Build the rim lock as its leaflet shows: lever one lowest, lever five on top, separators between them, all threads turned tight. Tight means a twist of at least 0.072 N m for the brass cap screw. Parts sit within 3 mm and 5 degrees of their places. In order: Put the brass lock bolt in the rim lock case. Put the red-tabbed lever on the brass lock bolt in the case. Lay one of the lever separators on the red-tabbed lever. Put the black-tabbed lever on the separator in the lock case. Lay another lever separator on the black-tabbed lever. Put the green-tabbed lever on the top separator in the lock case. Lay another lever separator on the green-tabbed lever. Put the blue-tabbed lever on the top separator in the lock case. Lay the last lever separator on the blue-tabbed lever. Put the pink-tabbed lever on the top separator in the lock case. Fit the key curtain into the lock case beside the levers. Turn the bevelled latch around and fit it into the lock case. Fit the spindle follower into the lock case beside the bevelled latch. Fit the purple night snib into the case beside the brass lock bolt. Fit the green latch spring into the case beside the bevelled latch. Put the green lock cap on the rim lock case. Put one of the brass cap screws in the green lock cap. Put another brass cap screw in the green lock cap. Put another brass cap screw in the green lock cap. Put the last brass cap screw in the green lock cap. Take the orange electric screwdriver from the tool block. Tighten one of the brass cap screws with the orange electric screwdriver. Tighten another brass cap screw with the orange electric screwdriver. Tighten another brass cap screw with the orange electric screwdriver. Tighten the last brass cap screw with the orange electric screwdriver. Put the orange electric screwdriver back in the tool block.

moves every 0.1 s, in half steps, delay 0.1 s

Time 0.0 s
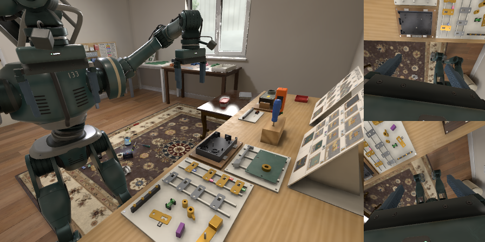C525 R435532347501600500425500434110e363489327 L506540424500600499424500435110e477497493

hold
R500502500 L500502500
Re500494497 Le503496503
Re500486494 Le505488504
Re499480492 Le506482505
Re501478490 Le506482505
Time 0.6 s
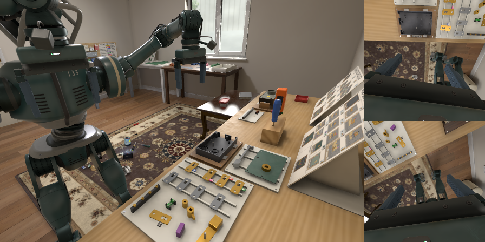C525 R435532347500600500425500434110e363487327 L506540424500600499424500435110e478496493

Re501476490 Le508480507
Re501476490 Le506480505
R500500500e499478492 L500500500e506482505
Re500484494 Le505486504
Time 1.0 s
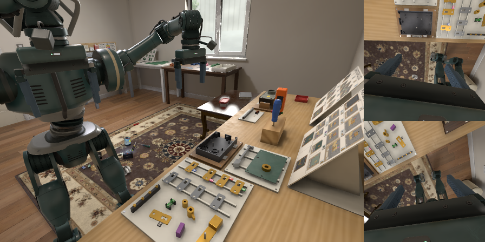C525 R435533347500600500425500434110e363483325 L506540424500600499424500435110e479492494

R500498500 L500498500
hold
hold
hold
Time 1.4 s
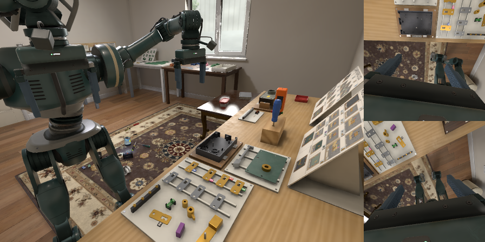C525 R435532347500600500425500434110e363480324 L506540424500600499424500435110e480490495

R500500500 L500500500
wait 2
L503500500498500499500
L504500498495500496500
L510500495492498493500
L517500493491498489500
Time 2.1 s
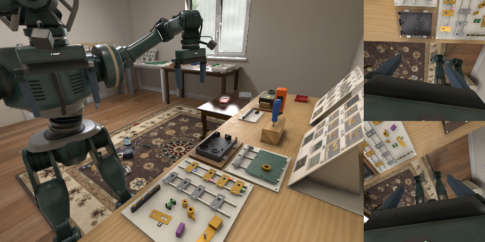C525 R435532347501600500425500434110e363480324 L506540424501600498424500435110e480491495

L522498490486498485500
L523496486482498481500
L527494481477498480500e499526523
L531490477474498478500e497528524
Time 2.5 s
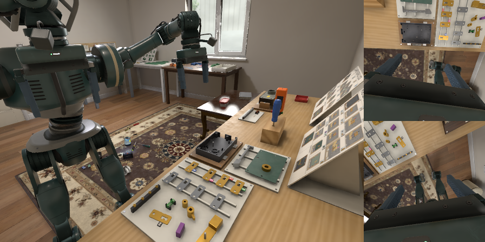C525 R435532347501600500425500434110e363480324 L510540422511599488425501434110e479495499

L533484468470500474500e499536523
L531478461465500470500e501546520
L528466453461502469500e502552523
L523454443457506468500e505556515
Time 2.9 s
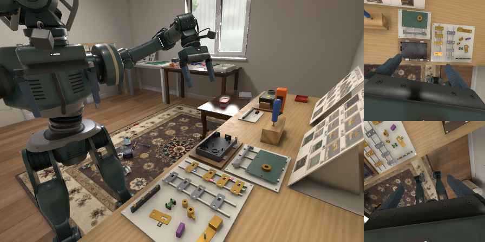C525 R435533347500600500425500434110e363480324 L517536415529590468426500433110e479502503

L515440437452508464500e509564508
L505426427449512461500e513570503
L492420418450524454500e517570493
L486436416462536440500e516562488
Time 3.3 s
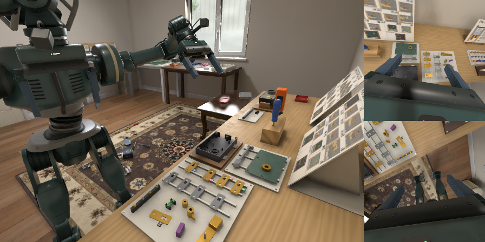C525 R435532347501600500425501434110e363480324 L520524402546564438421497438110e481515505

Re500500500 L487448420478544422500e513552485
L487444427485544407500e513544485
L474434435487542399500e513538479
L456434441488540392500e511536481
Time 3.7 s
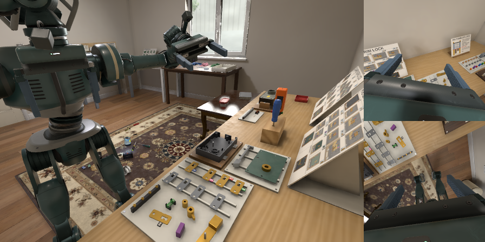C525 R435532347501600500425500434110e363480324 L517511386547523415414531461110e484525502

L435438446488538386500e511532478
L410446454486536382500e511532478
L388460461482536381500e511530475
L369476471479536378500
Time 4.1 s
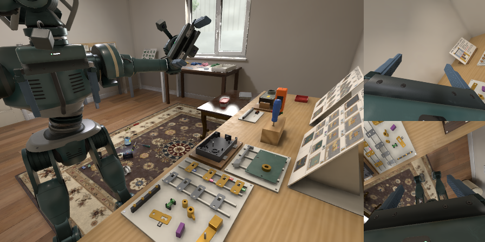C525 R435532347500600500425500434110e363480324 L504498375524484404455586474110e486532498

L358490483473534376500
L355498496467532373500
L362506507461528371500e516518463
L373520514457528370500e517506465
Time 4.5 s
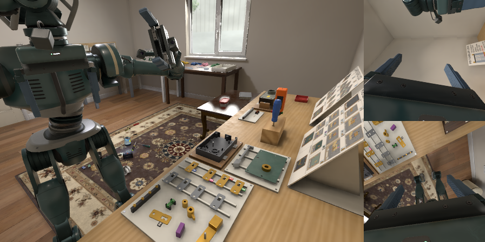C525 R435532347501600500425500434110e363480324 L475494371475465410531585458110e489538492

L385542519454530370500e518500458
L402568521454532373500e517500459
L421588521458536378500e518492458
L442602521461540384500e518486455
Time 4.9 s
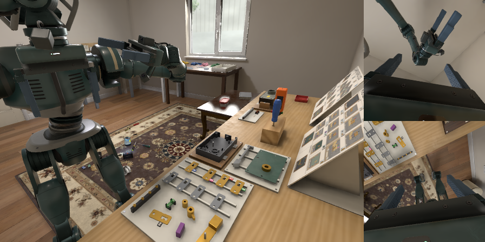C525 R435532347501600500425500434110e363480324 L450503375431483430569512429110e492539484

L465610522464544389500e516488458
L490612523470546394500e514482459
L512610523476548400500e513480461
L534602522482548405500e512478462
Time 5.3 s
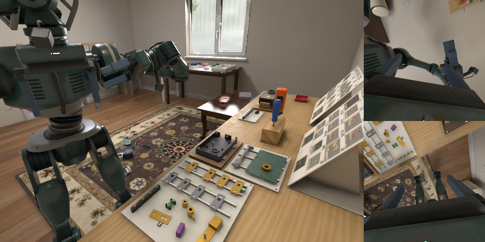C525 R435532347501600500425500434110e363480324 L442525379418531452527447419110e496536475

L550588522488546413500e509476465
L561574521495544421500e508476467
L569560521501544429500e508474473
L572544521506540436500
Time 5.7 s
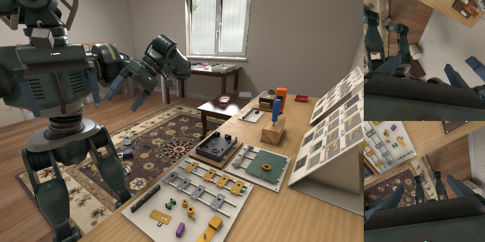C525 R435532347501600500425500434110e363480324 L452545384440575471463442428110e498532468

L572530521509536441500
L568518519511530448500
L562510517511526454500e503476484
L555504516512522462500
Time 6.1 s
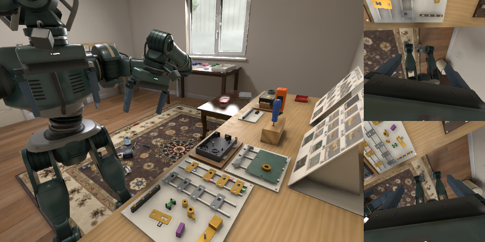C525 R435532347501600500425500434110e363480324 L467552388472595487425470441110e499527463

L548498515511518470500
L538496512510514477500
L527496508509510481500
L519496506506506487500
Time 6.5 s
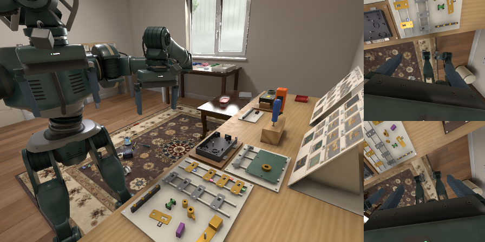C525 R435532347501600500425500434110e363480324 L477552391494600497413493451110e499524460

hold
hold
L500500500
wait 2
R469516478500496500500
